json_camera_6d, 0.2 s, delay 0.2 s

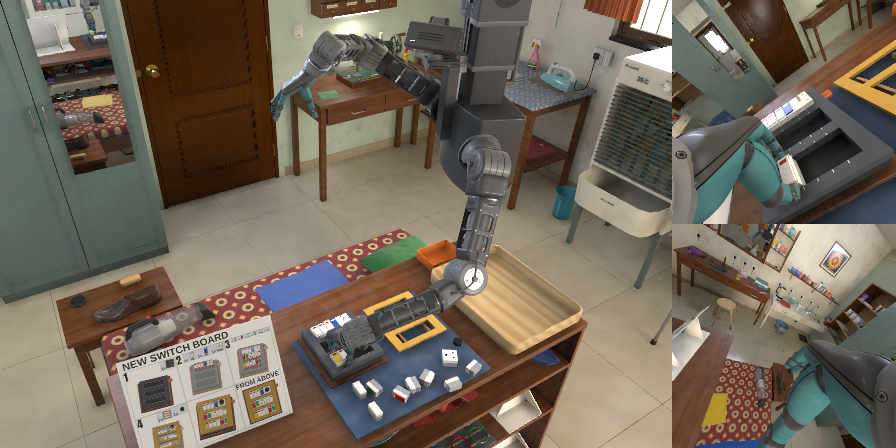R -122 -328 1655, 0 82 58, -99 6 -10, 96, tips 15 -12 123, 21 106 124, 4 106 125, -13 107 122. L 19 400 1682, 0 82 57, 54 48 -70, 25, tips 16 -18 124, 15 -72 125, 7 -45 63, -11 -43 56. Base. Camera 1380, 0 -82 -58
{"right": {"position": [-0.122, -0.328, 1.655], "rotation": [0.117, 0.575, -0.810, -0.993, 0.064, -0.098], "gripper": 0.096, "thumb": [0.015, -0.012, 0.123], "index": [0.021, 0.106, 0.124], "middle": [0.004, 0.106, 0.125], "ring": [-0.013, 0.107, 0.122]}, "left": {"position": [0.019, 0.400, 1.682], "rotation": [0.844, -0.303, 0.442, 0.536, 0.479, -0.695], "gripper": 0.025, "thumb": [0.016, -0.018, 0.124], "index": [0.015, -0.072, 0.125], "middle": [0.007, -0.045, 0.063], "ring": [-0.011, -0.043, 0.056]}, "base": [0.000, 0.000, 0.000]}

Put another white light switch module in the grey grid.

{"right": {"position": [-0.122, -0.328, 1.655], "rotation": [0.117, 0.575, -0.810, -0.993, 0.064, -0.098], "gripper": 0.096, "thumb": [0.015, -0.012, 0.123], "index": [0.021, 0.106, 0.124], "middle": [0.004, 0.106, 0.125], "ring": [-0.013, 0.107, 0.122]}, "left": {"position": [0.020, 0.403, 1.685], "rotation": [0.849, -0.296, 0.438, 0.529, 0.472, -0.705], "gripper": 0.009, "thumb": [0.019, -0.057, 0.110], "index": [0.021, -0.035, 0.110], "middle": [0.007, -0.045, 0.063], "ring": [-0.011, -0.043, 0.055]}, "base": [0.000, 0.000, -0.001]}
